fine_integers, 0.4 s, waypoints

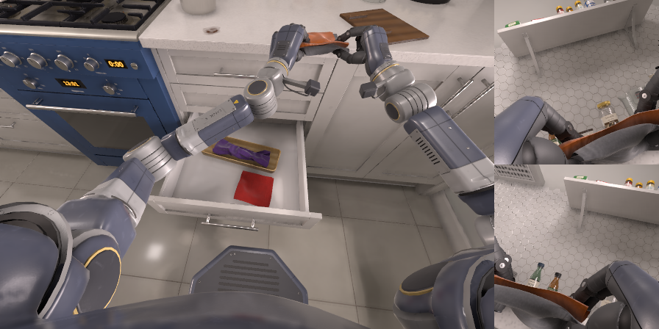R 672 -192 447, 75 53 -40, 46 2 89, 2, tips 18 37 125, 23 56 125, 8 51 126, -10 43 56, -22 42 51. L 668 -95 446, 79 -45 -41, -47 -3 -88, 1, tips 15 -36 126, 23 -51 126, 9 -52 127, -10 -43 56, -22 -42 51. Base. Head 6 57. Camera 103 6 703, 54 5 -84, 10 -100 0
67227,-19209,44659,13368,19430,14413,154,1793,3695,12487,2282,5551,12493,819,5146,12645,-1047,4274,5589,-2188,4216,5112,66813,-9455,44628,-14199,18469,-13981,59,1497,-3636,12582,2281,-5149,12607,913,-5241,12668,-1010,-4283,5603,-2173,-4170,5116,0,0,0,981,9993

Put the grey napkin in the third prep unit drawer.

64459,-19184,49223,17998,22080,11893,0,1698,6007,11571,2112,4581,12093,526,3902,11987,-1070,4302,5557,-2144,4212,5108,64127,-9301,49167,-18556,21321,-11669,0,1736,-6338,11546,2023,-3782,12076,535,-3989,12007,-1042,-4249,5619,-2102,-4088,5170,-6,7,-1,984,9994
